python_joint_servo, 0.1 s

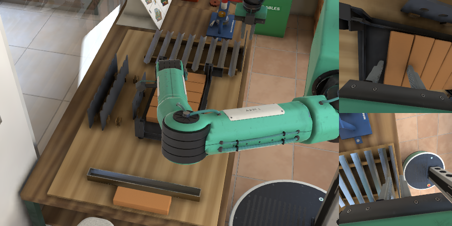R joints 105 78 -108 139 -91 85 -34, 372 -325 121, 0 0 -100, -100 -9 0, 20. L joints 99 37 -111 110 -86 63 -105, 536 112 67, 1 -17 -99, 8 -98 17, 60. Torso joints 640. Base. Camera 252 1129 1121, 19 -68 -71, -96 -29 2
right.servo_j([1.826, 1.356, -1.879, 2.433, -1.589, 1.492, -0.593])
right.gripper.move(0.020)
left.servo_j([1.726, 0.647, -1.942, 1.916, -1.496, 1.105, -1.840])
left.gripper.move(0.060)
torso.move(0.640)
base.move(0.000, 0.000, 0.000)

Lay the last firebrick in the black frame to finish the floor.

right.servo_j([1.826, 1.356, -1.879, 2.433, -1.589, 1.492, -0.592])
left.servo_j([1.765, 0.689, -1.935, 1.935, -1.463, 1.141, -1.871])
left.gripper.move(0.054)
